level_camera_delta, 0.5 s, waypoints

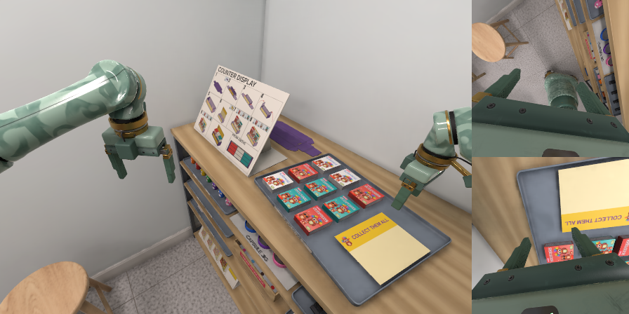R 449 433 404, 0 100 0, -85 0 -52, 79. L -210 343 393, 0 100 0, 99 0 -12, 110. Base. Head 7 36. Camera 513, 0 60 80, 100 0 0

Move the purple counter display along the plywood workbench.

R500500500 L500500500 B553531502
